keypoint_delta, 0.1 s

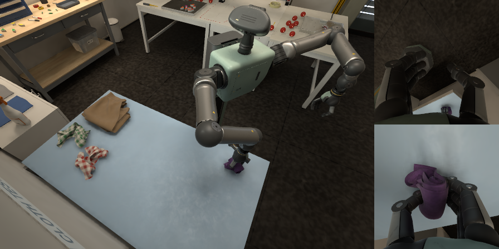R 295 993 452, -3 100 -3, 76 4 65, 19, tips 0 -23 144, 23 11 146, 0 13 146, -23 12 146. L 831 830 732, 0 100 0, 27 0 -96, 43, tips 0 31 145, 23 -30 146, 0 -30 147, -23 -30 147. Base. Camera 1824, 0 80 60, 100 0 0

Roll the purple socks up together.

R499502499496500497505500505t500494502i500510503m500509502r500509502 L500500500501500495498500504t500500500i500500500m500500499r500500499 B500500500
